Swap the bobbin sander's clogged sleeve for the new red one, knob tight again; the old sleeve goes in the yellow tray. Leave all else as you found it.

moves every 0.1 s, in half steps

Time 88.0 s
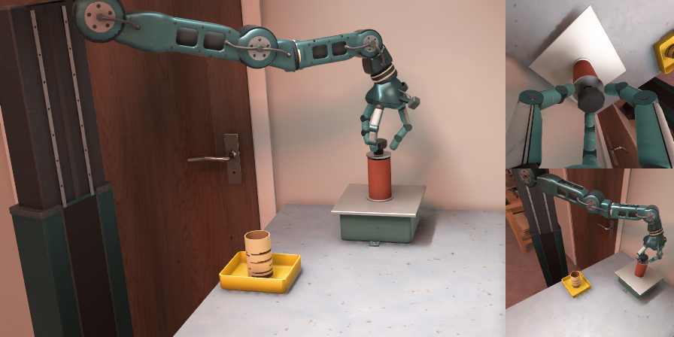C516 R566618676481598501402481496054t500465652i530518652m470517653e496552658

R498500500500504500500t500504500i496498500m505497500
R500500498502506500500t500504500i496498500
R500498498502506500500t500504500i496498500m505497500
R500498498500508500500t500504500i496498500m505497500
R500500500500512500500t500504500i496498500m505497500
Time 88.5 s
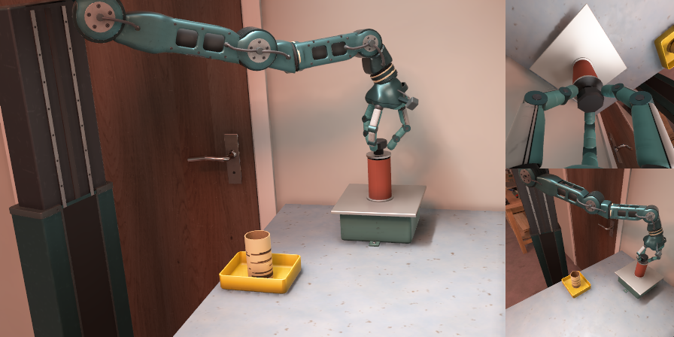C516 R566617676481598503402481502042t500471652i526515653m475514653e496553658

R500500498504534502500t500499500i499500500m502499499
R498500496506560502500t500505498i492495497m509495496
R498500496508590502500t500511496i484491493m516491492
R498500496510610503500t500516494i481489491m520489490
R496500496512620503500t500516493i480489490m521488489
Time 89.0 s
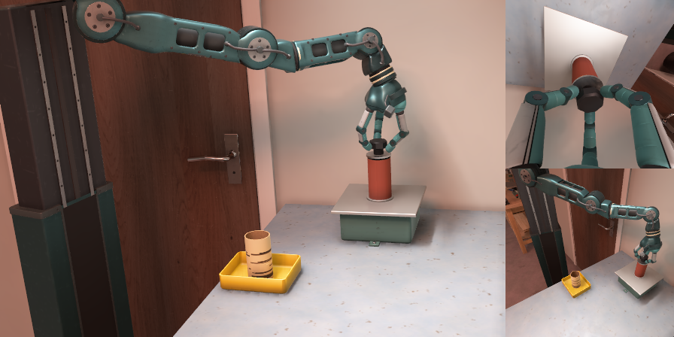C516 R566618676487597521426476563038t500472652i524514652m476514652e496552658

R494498496512624501500t500516494
R494498496512624501500t500515494i481489491
R494496498512624503500
R494496500514624503500
R494496500514624503500
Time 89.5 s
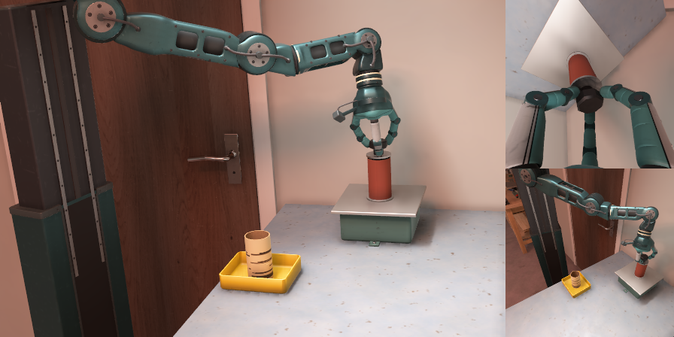C516 R565618676517594530521467592037t500474651i523513651m476514653e495555658

R494496500514624503500
R494494502512624503500
R494494502512624503500t500512495m522487488
R494494504514624503500
R496494504516624503500
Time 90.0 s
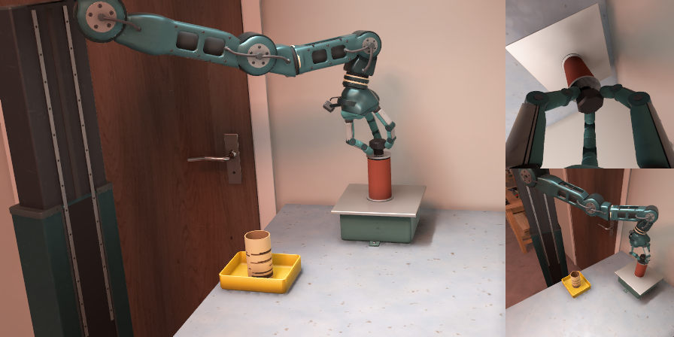C516 R565618676538592508590461520036t500475651i523513652m477514652e495555658

R496494504516622503500t500512496i481489491m521488490
R498494506514624503500
R498494506514624503500i480489490m521488490
R500494506516624503500
R502494504516624501500i479489489
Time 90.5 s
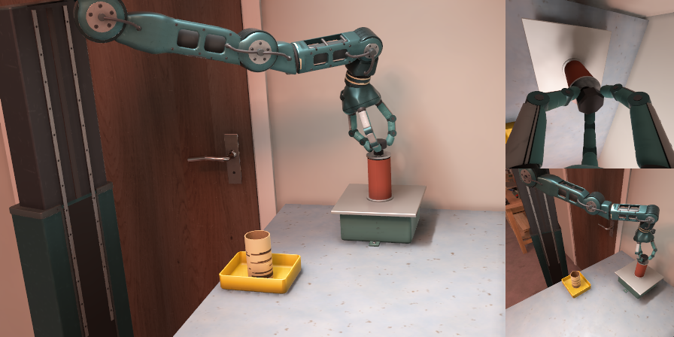C516 R565618676527594479558467426037t500474652i524514653m477513652e495553659

R502494504516624501500
R504494504516624499500
R504494502516626499500i479489489m520489491
R504494502514626499500i479489489m520489491
R506494500514626499500t500514494i479489489m519490491
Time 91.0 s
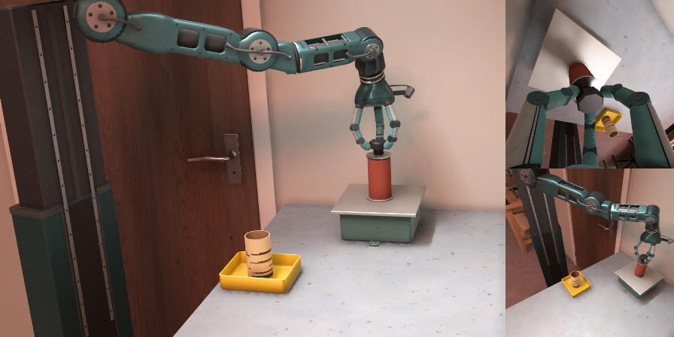C516 R565618676496597475460476412037t500472652i524514652m478513651e496553658

R506494500514620499500
R504494500512604497500t500515493i480490489
R504494500508580496500i480490490m519490492
R504494500504546496500
R504494502502518496500
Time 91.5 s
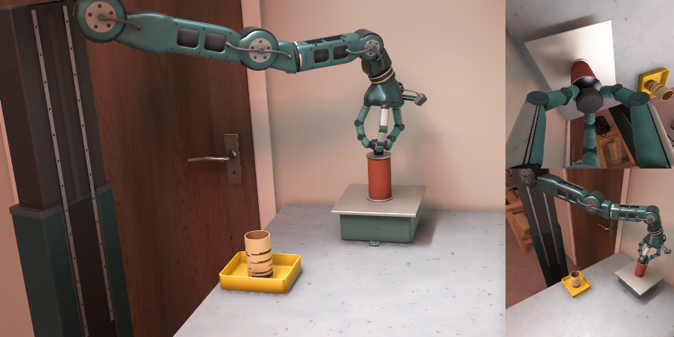C516 R565618676482598490412479457037t500472653i523513651m477513651e496553658

hold
hold
R502494502500496494500t500512495i485492494m515492495
R502494502500494494500t500504498i495497498m505497498
R502494502500490494500t500499500i501500500m499500500
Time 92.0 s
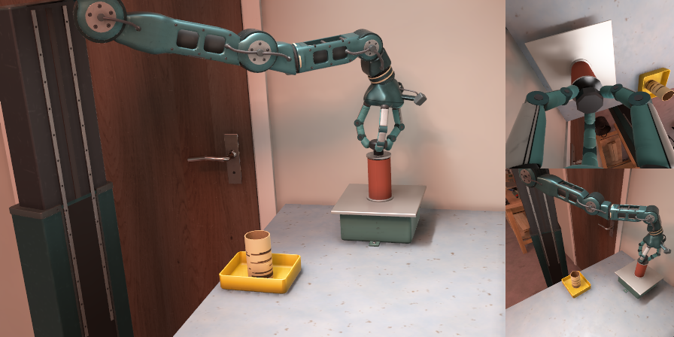C516 R565618676483598489413480456039t500471653i524514652m477513652e496554658

R502494502498482496500t500499500
R502496502496462496500t500499500i501500500m499501500
R500498504494438498500t500498500i501501500m498501500
R498500502492410498500t500495500i504502500m495503500
R496500502490390497500t500495499i505503499
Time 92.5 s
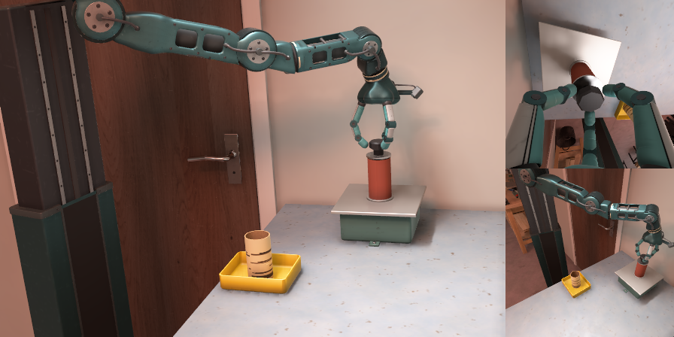C516 R565617676494597478446478419048t500467653i528516652m473516652e496553658

R496502502488378497500i504502500
R496500502488376497500t500499499i502501500
R494500500488376497500
R494500496488376497500t500501500
R494500496488378497500m499500501
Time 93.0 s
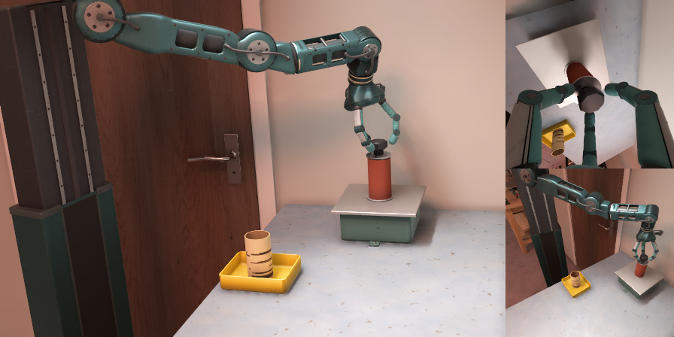C516 R565618676524594477546468417053t500465652i531518652m470517652e495554658

R496500496488378497500
R496500496488376499500
R498500496488376499500
R498498496488376497500
R498500494488378497500
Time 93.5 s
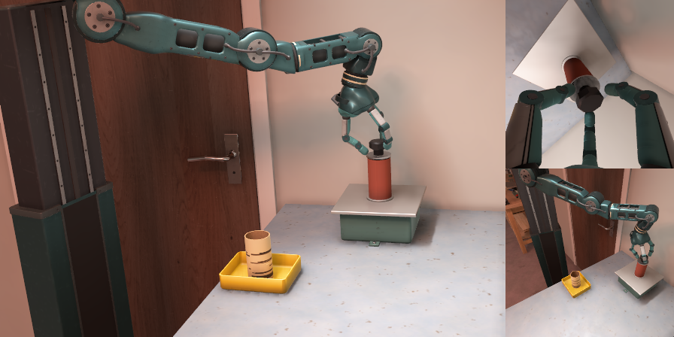C516 R565618676538592504592462505053t500465652i531518652m470518653e496553658

R500500494488378497500
R502498496488376497500
R502500498488376497500
R502500500488376497500
R504500500488376497500
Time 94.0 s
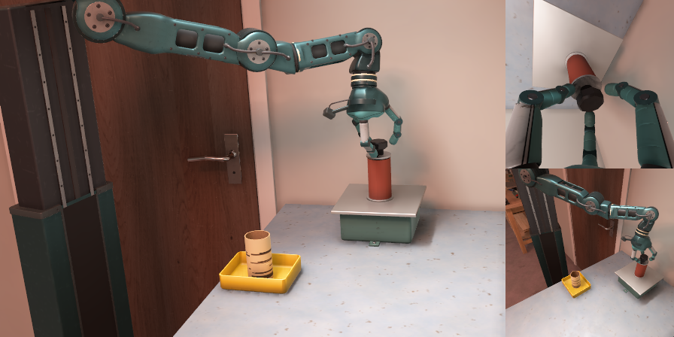C516 R565618675521594529536465587053t500465652i531518652m470518653e496553658

R504498500488376497500
R504498500488376497500
R504500500488376495500
R504500502488376495500
R504502504488376495500
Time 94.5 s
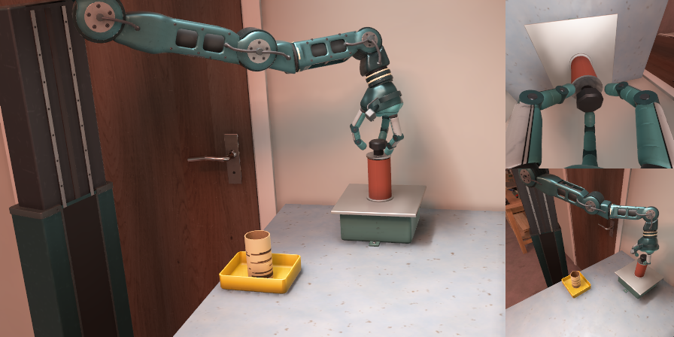C516 R565618675490596525437475573053t500465652i531518652m470518653e496553658

R504498504488376495500
R504500504488380495500
R504500504490398497500
R502500502492422498500
R500500500496454498500
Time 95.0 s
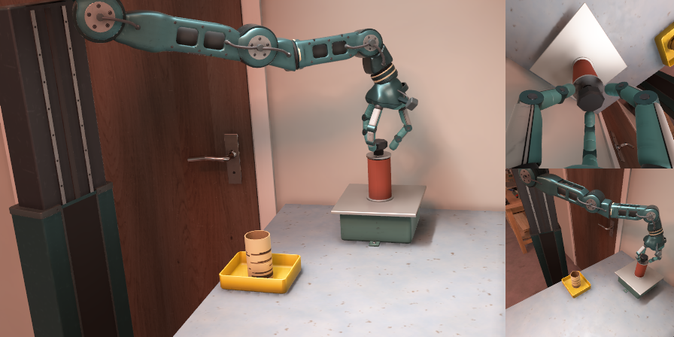C516 R566618676480598502402480499053t500465652i531518652m470518653e496551658

hold
hold
hold
R500500500500502500500t500502501i498499501m503498500
R500500500500504500500t500504501i497498501m505497500
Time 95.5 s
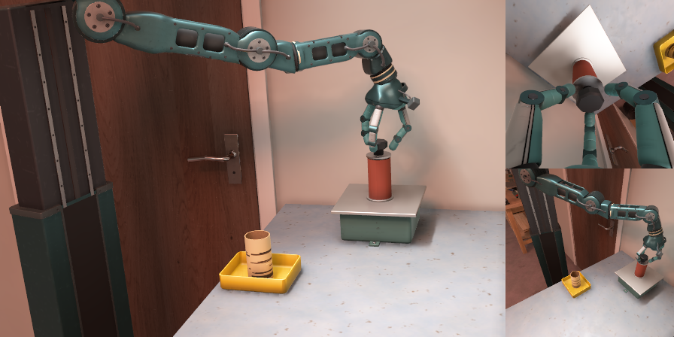C516 R566618676481598501402481496052t500466652i530517653m471517653e496553658

R500498500500506500500t500504500i496498500
R500498500500506500500t500506500i495497500m505497500
R500500500502508500500t500506500i495497500m505497500
R500500498502514500500t500505500i495497500m505497500
R498500496504534502500t500503498i496498498m505497498
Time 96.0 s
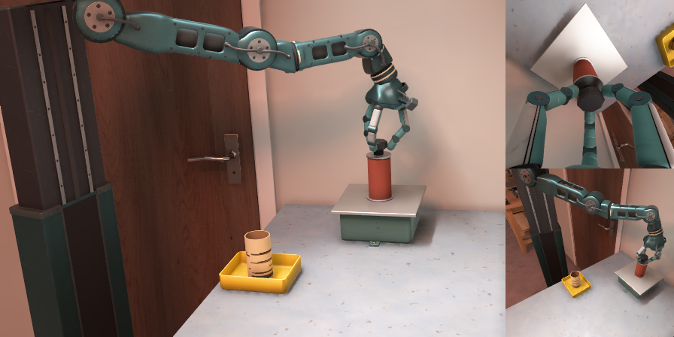C516 R566617676481598504402481505041t500472653i526515653m475514654e496553658

R498502496506560502500t500509496i488493495m513493494
R496502496508590502500t500515493i481489490m520489489
R496500494510610503500t500517493i480488490m521488489
R494498494512620503500m521488489
R494498496512624503500i481489491
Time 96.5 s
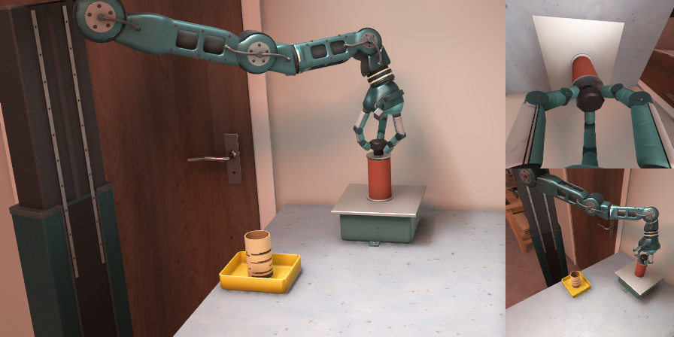C516 R566618675493596526441475577038t500473652i524514652m476514653e495554658

R494498498512624503500
R492498498512624503500
R492498500514624503500
R494496500514624503500
R494496502514622503500
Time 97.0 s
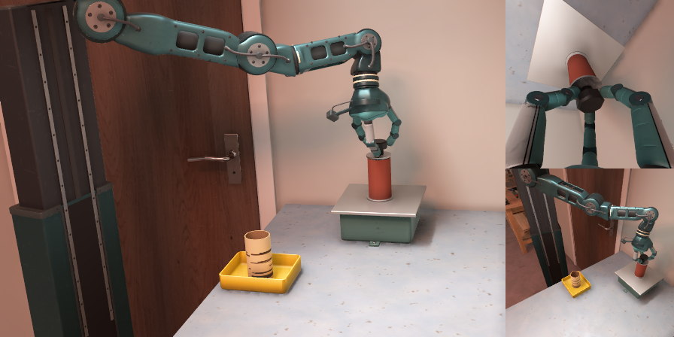C516 R565618676523593528541465584037t500474651i524514651m476514653e495555658

R494496502514624503500
R494494504514624503500t500514495
R496494504514624503500m522487488
R496494504514622503500
R498494506514624503500
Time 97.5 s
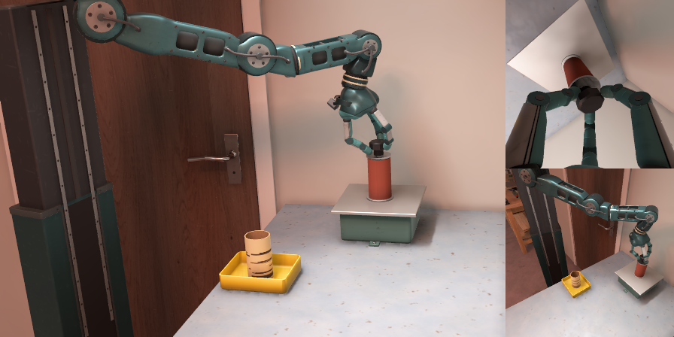C516 R565619676539592502592461499037t500475651i524514652m477513652e495555658

R498494506514624503500t500510496i483491492m518490491
R500494506516624503500t500512495i481490491m520489490
R502494506516624503500t500513495i479489490m521488490
R502494504516624501500i479489490m521488490
R504494504514624501500i479489490
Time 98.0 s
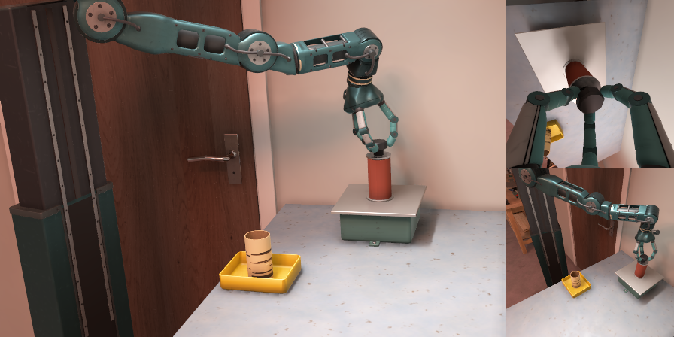C516 R565619676522594476541469414037t500474652i524514653m477513651e495554658

R504494504516624501500t500514494i479489489
R506494502516624501500i479489490m520489491
R506494500514624499500i479489490m520489491
R506494500512624499500i479490490
R506494498512622499500
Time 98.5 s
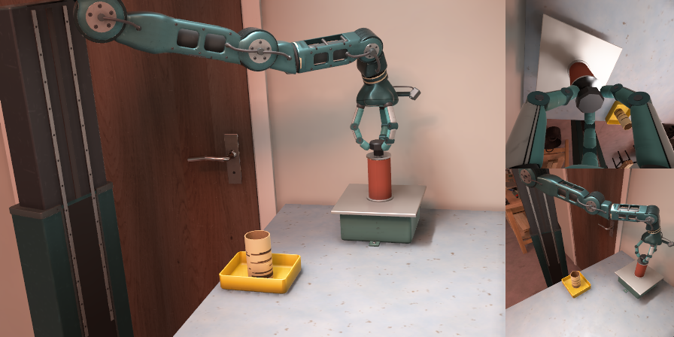C516 R565619676491597478442477422037t500472653i524514652m478513651e496553658

R506494498512604497500
R506494498510580497500t500516493i481490491m519490492
R504494500506546496500
R504494500502518496500
hold
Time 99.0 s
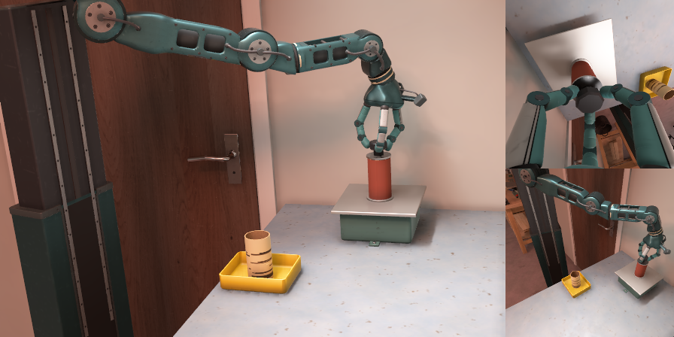C516 R565619676482598490412480457037t500472653i523513652m477513651e496553658

hold
R504494502500498494500t500513495i486492494m514492494
R504494502500496496500t500504498i495497498m505497498
R504494502500490496500t500499500i500500501m500500501
R504494502498482496500t500499500i501500500m499501500
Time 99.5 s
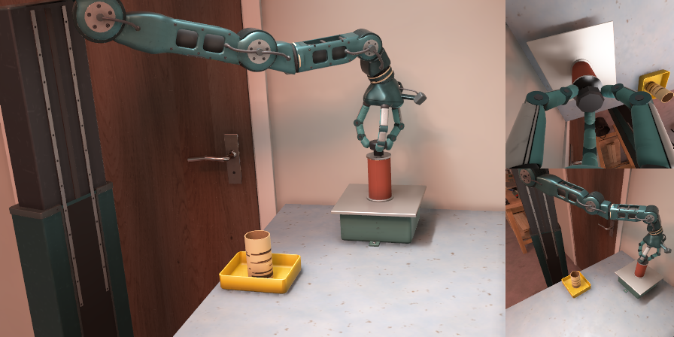C516 R566618676484598489414481453041t500470653i526515653m476514652e496553658

R502496502496462496500t500499500i501500500m499501500
R498500502494438498500t500498500i501500499m499501499
R496502500490410497500t500494500i503502499m496502500
R496504500488390497500i504502499m494503500
R494502500488380499500i504502500
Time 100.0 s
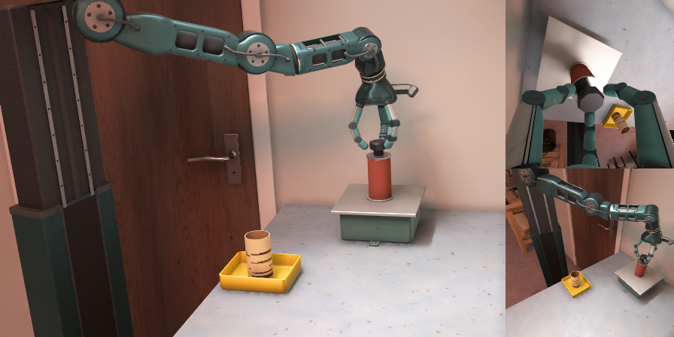C516 R566618676500597475464477409051t500465653i529517652m471517652e495555658

R494500500488376499500t500499499i502501500m498501500
R494500500488376497500
R494500498488376497500m500500501
R494500498488376497500
R496500496488376497500
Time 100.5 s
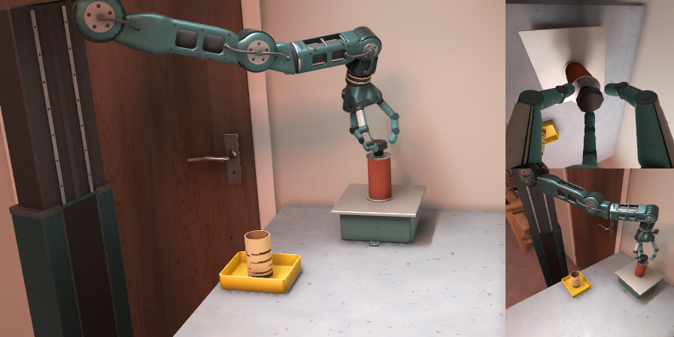C516 R565618676529594481563467429054t500465652i530518652m470518653e495554658

R496502494488378497500
R498500494488378497500
R498498496488376497500
R498498496488376497500
R500500496488376497500
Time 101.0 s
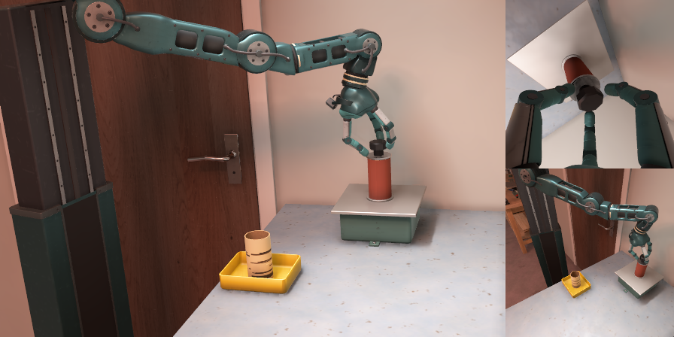C516 R565618675537592511589462525054t500465652i530518652m470518653e495554658

R502500496486376497500
R502498498486376497500
R502500498488376497500
R504500498488376497500
R504500498488376497500
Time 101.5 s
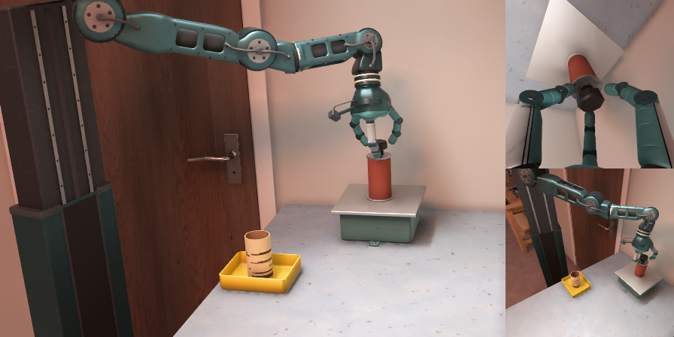C516 R565618675514594531515467593054t500465652i530518652m470518653e496553658

R504498502488376495500
R504500502488378495500
R504500502486378495500
R506498504488376495500
R504500506488376497500
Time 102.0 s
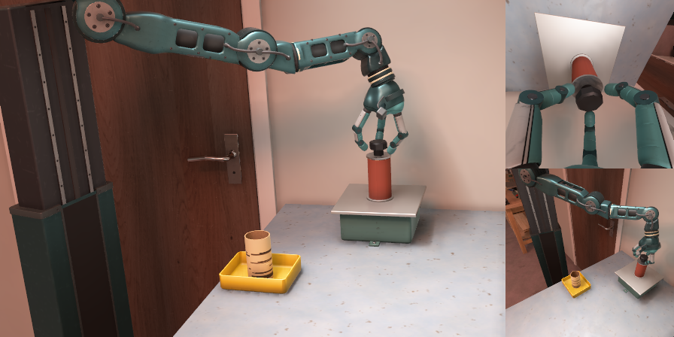C516 R566618676486597520422477558054t500465652i530518652m470518653e496553658

R504500504488380495500
R502500504490398495500
R502500502492420498500
R502500500496454498500
hold
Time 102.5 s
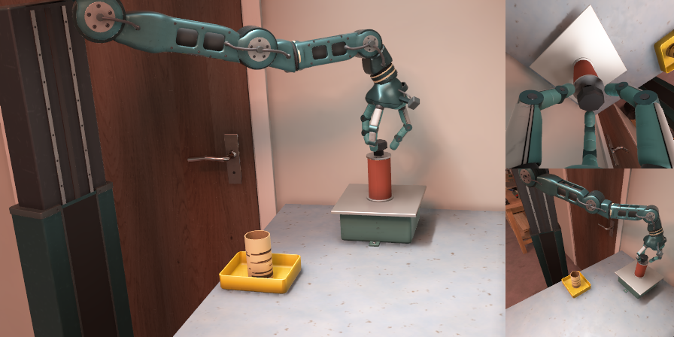C516 R566618676481598501402481496054t500465652i530518652m470518653e496552658

R498502498500498500500
hold
Rt500502500i499499500m503498499
R500500500500502500500t500504500i497498500m505497499
R500500500500504500500m505497500
R500498500502506500500t500504500i497498500m504498500
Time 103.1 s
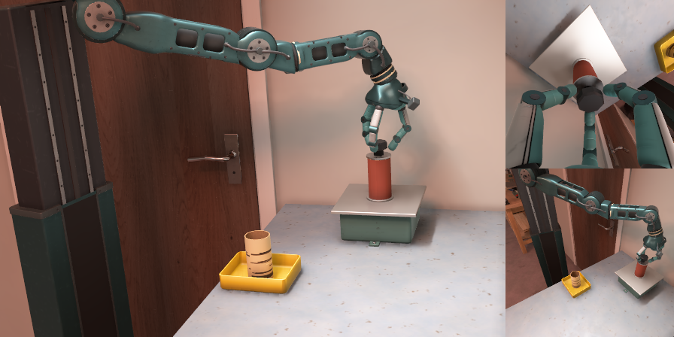C516 R566618676481598502402481497046t500468652i528516652m474515652e496553658

R500498498502506500500t500504500i497498500m504498500
R500500498500508500500t500504500i497498500m504498500
R500500498500514500500t500504500i497498500m501500500
R498500498504534502500t500499500i500500501
R498502496506560502500t500506498i493496498m508495497
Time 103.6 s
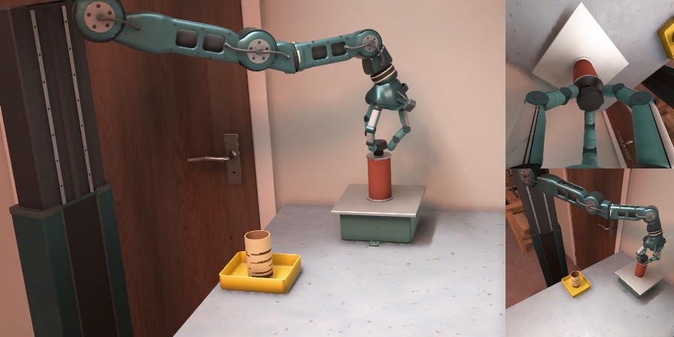C516 R566618676481598508403480515043t500471653i526515653m475515653e496553658

R496502494508590502500t500512496i485492494m516491493
R496500496510610503500t500518493i480488490m522487489
R496500496512622503500
R494498496514624503500i482490491
R494498496514624503500t500515494
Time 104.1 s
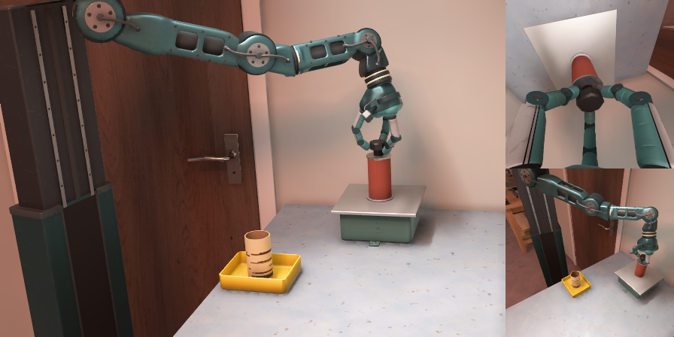C516 R566618675499596529459473587038t500473652i524514651m476514653e495555658

R494498498512624503500i482490492
R494498500512624505500
R494496500514624503500
R494496500514622503500
R494496502514622503500
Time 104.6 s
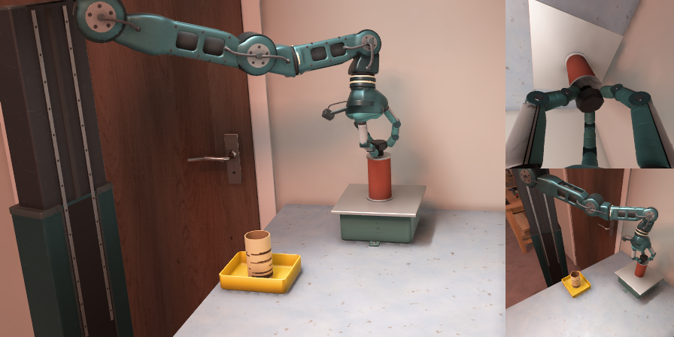C516 R565619676528593524558464573037t500474651i524514652m476514652e495555658

R494496504514624503500
R496496504514624503500
R496494504514624503500
R498494504514624503500
R500494506516624503500
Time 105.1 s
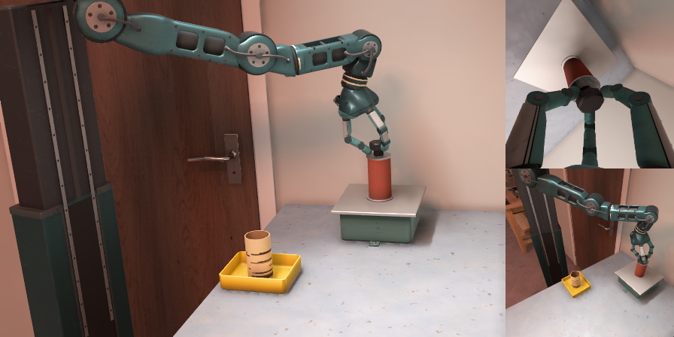C516 R565619676538593495590462478037t500474651i524514652m477514652e495555658

R500494506516624503500i481490491
R502494504516624501500
R502494504516624501500i480490490
R504494504516624501500
R506494502516624501500
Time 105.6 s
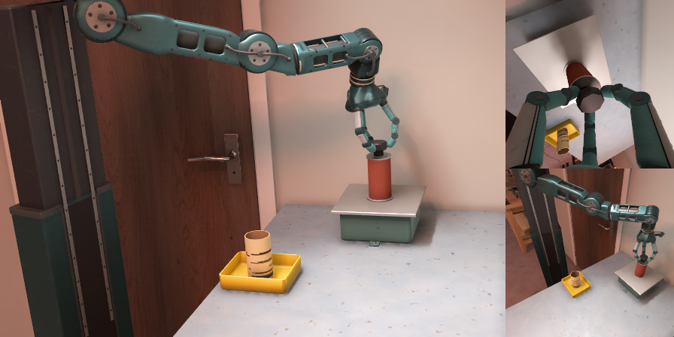C516 R565619676516595473521471407037t500473652i524514653m477513651e495554658

R506494502516624499500i480490490m519490492
R506494500514626499500
R506494500514626499500
R506494498514622499500
R506494498512604497500
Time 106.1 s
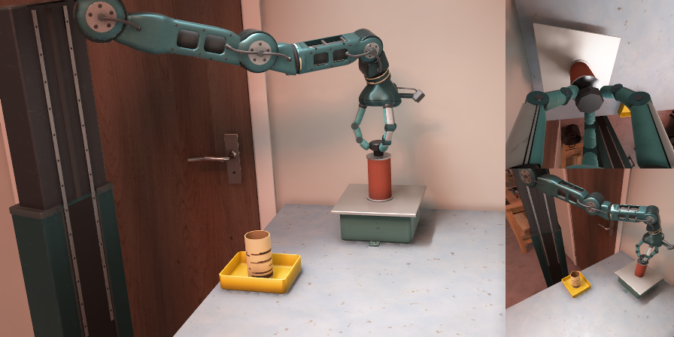C516 R565619676487598483427479435038t500472653i523514652m478513651e495554658

R506494498508580496500t500517493i482490492
R506494500506546496500
hold
hold
hold
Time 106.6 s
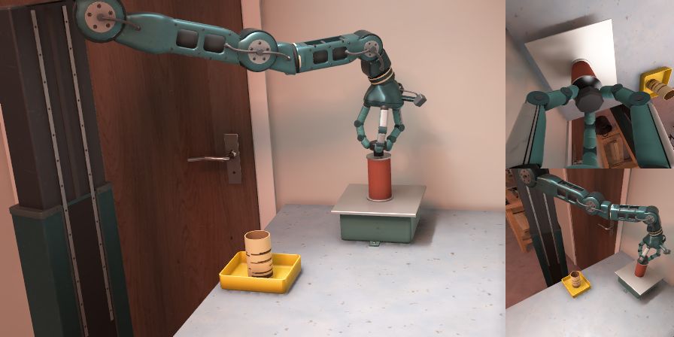C516 R565619676482598490412480457038t500472653i523513651m478513651e496553658

hold
Rt500512495i489494496m511493496
R506492502500500496500t500513494i489493495m512492495
R508488502t500515493i486492494m514491494
Rt500517493i484490493m517489493
Rt500518492i483489492m518488492
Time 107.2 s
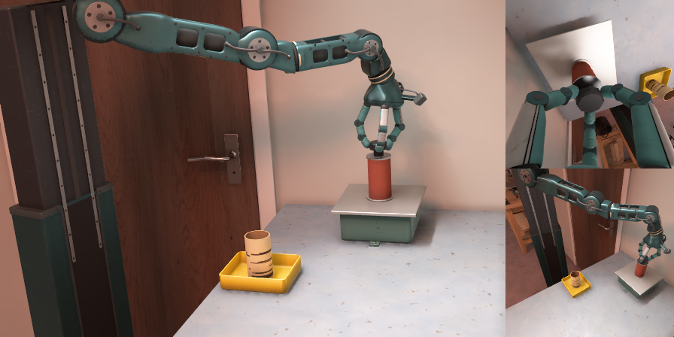C516 R566618676483598490412480457039t500472653i524514652m477513652e496553658

Ri482489491m518488491
Ri482489491m518488491
R500500500500500500500
hold
R500498500i483489492m518488492
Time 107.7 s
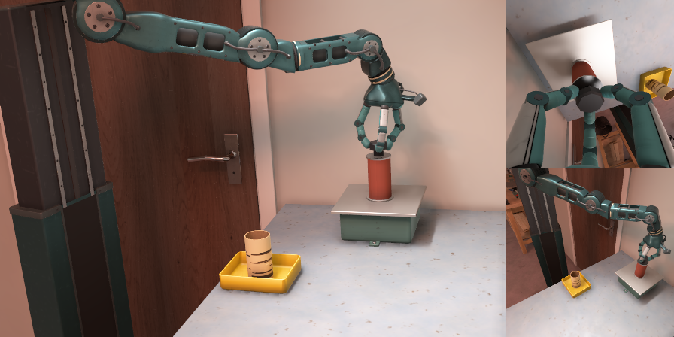C516 R565619676483598490412480457038t500472652i524514652m477513652e496552658

Ri483489492m517488492
Rt500515493i485490493m515490493
R502494500500498498500t500506498i494496498m507496498
R506492500500496496500t500499500i501500500m500500501
R506490500500492496500t500499500m499501500
R506492500498486496500t500498500i501501499m499501499
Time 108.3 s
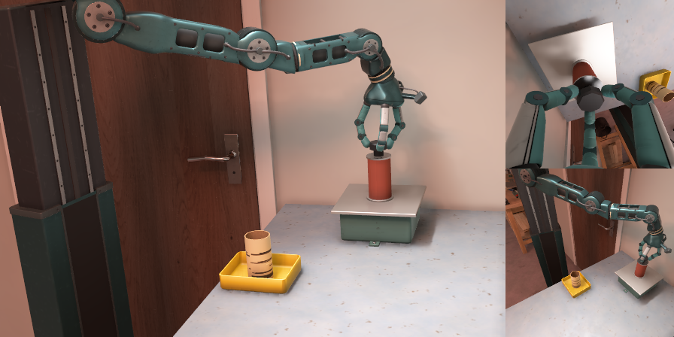C516 R566617676485598490413482455042t500471652i526515652m475515653e496553658

R502498500496464498500t500497500i501501500m500500499
R498502502492436500500t500495500i503502500m498501499
R496502502490408499500i505503500m497502499
R494502502488388497500t500497500i503502500m496502499
R494502500488378497500m497502500
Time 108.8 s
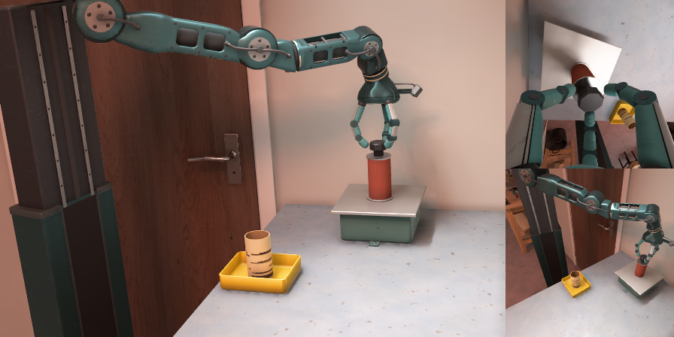C516 R566617676497597477455478414052t500466653i530517652m471517652e496553658

R494502500488376497500m499501501
R496498500488376497500
R494500498488376497500
R494500498488376497500
R494500496486376497500
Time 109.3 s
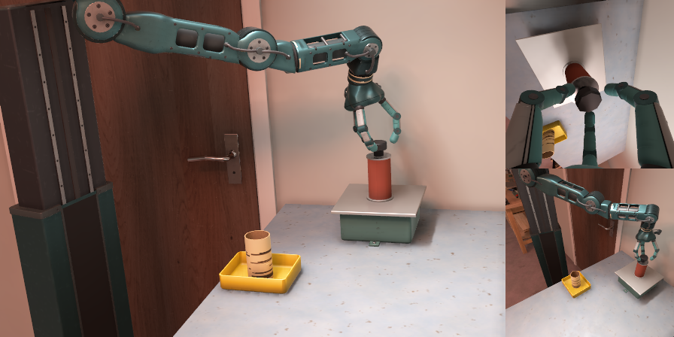C516 R566617676527594480554468423053t500465653i530517652m470518653e496553658

R496500496486378497500
R496500496488378497500
R498500496488390497500
R498500496490406499500
R498500498494440500500
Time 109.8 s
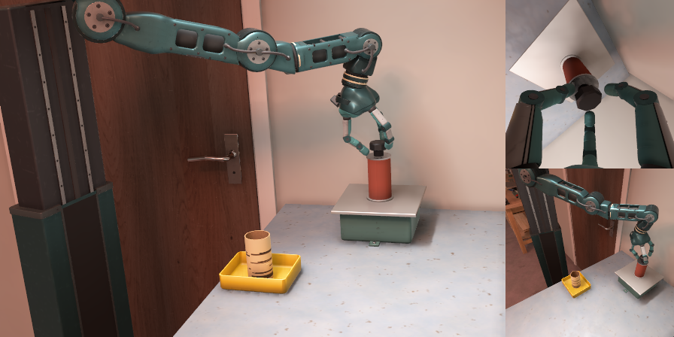C516 R565618676538592505592462506053t500465653i530517652m470518653e496553658

R500498500498474500500
hold
hold
hold
hold
R498502500
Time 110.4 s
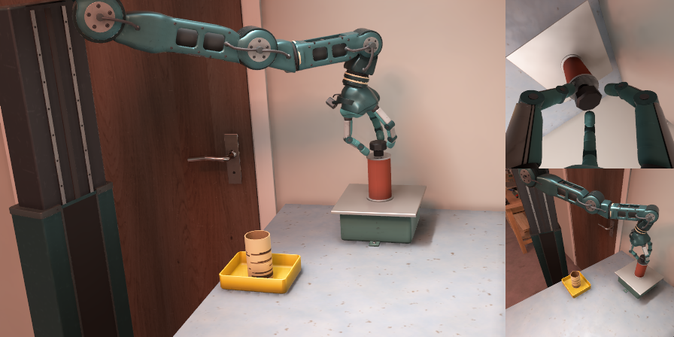C516 R565617676538592508591462517053t500465653i530517652m470518653e496552658

R496504500
R496504498
R498502500
hold
hold
R500500500500502500500t500505500i497498501m505497500
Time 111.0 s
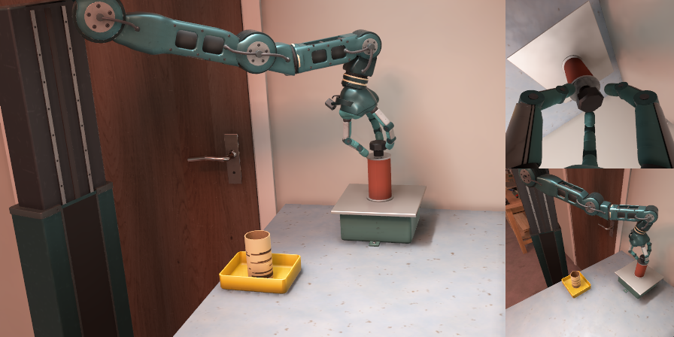C516 R565618676538592508591462517053t500465653i530517652m470518653e495554658

R500500500500504500500
R500498500500504500500t500505500i496498500m505497500
R500498500500506500500t500505500i495497500m505497500
R500498500500508500500t500505500i495497500m501500500
R498500500502512500500t500502500i495497500
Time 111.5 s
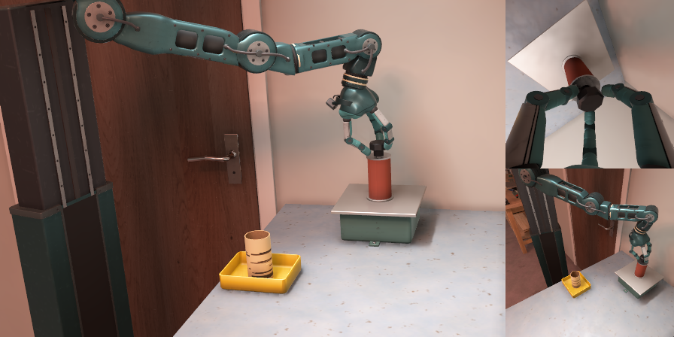C516 R565618676538592506592462513042t500472653i526515653m474515653e495554658

R498500502504528500500t500507497i491495496m511494495
R500500502506550500500t500521490i475485485m529483484
R502500502508578502500t500527486i467481478m536479477
R502498504510600503500i468482480m534480479
R502496504512614503500
